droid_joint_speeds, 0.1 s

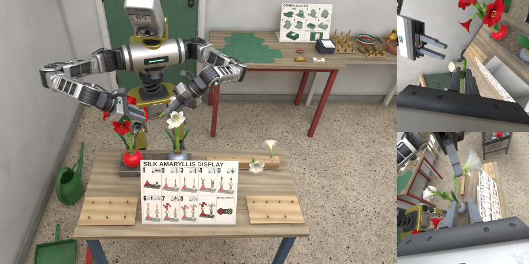R joints 111 51 -97 82 -33 74 -52, 489 -146 499, -1 79 -61, 99 -9 -13, 24. L joints 93 21 -66 74 115 -76 62, 501 -40 498, -4 -74 -67, -12 67 -73, 11. Torso joints 466. Base. Camera 1397 -250 1254, -68 25 -68, 32 95 3

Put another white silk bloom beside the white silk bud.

[0.67, 0.56, -0.49, 0.60, -0.89, -0.03, 1.17, 0.78, 0.23, -0.02, -0.20, 0.11, -0.15, -0.33, 0.01, 1.00, -0.013, 0.000, 0.000, 0.00]
